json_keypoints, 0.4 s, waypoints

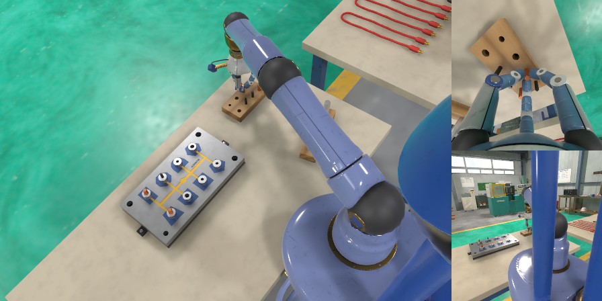R 634 -254 907, 0 0 -100, 43 -90 0, 8, tips 0 -11 147, 11 7 148, -11 6 148. Base. Camera -5 428 1965, 41 -36 -84, -76 -64 -10
{"arm": {"points": [634.0, -254.7, 1026.5, 628.0, -241.3, 906.6, 640.1, -267.0, 906.5], "thumb": [0.0, -11.5, 147.4], "index": [11.1, 7.0, 147.8], "middle": [-10.5, 5.9, 147.7]}, "base": [0.0, 0.0, 0.000]}

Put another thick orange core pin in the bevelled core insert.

{"arm": {"points": [632.3, -249.3, 1079.7, 628.0, -239.7, 959.7, 636.6, -257.8, 959.7], "thumb": [0.0, -1.2, 140.7], "index": [-1.4, -1.3, 137.9], "middle": [4.3, -2.7, 137.9]}, "base": [-0.1, 0.0, 0.001]}
